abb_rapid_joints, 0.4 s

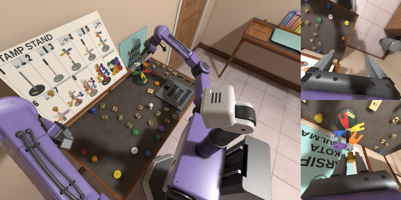R joints 105 75 100 73 -42 -106 1, 563 -503 1000, 44 29 -85, -55 83 0, 28. L joints 156 21 39 57 26 -147 78, 492 252 1197, 0 0 -100, 0 100 0, 94. Torso joints 596. Base. Camera 209 272 1673, 18 -55 -81, -91 -41 8
T_ROB_R: MoveAbsJ [104.6,75.4,100.1,73.0,-41.8,-106.2,0.9], vmax, fine, tool0;
T_ROB_R: g_MoveTo 28.4;
T_ROB_L: MoveAbsJ [156.2,21.2,39.5,56.9,25.9,-147.3,78.4], vmax, fine, tool0;
T_ROB_L: g_MoveTo 94.0;
Set_torso [595.8];
Set_base [0.0,0.0,0.0];

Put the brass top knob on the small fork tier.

T_ROB_R: MoveAbsJ [103.5,76.5,99.5,74.3,-42.4,-104.0,-0.4], vmax, fine, tool0;
T_ROB_R: g_MoveTo 18.4;
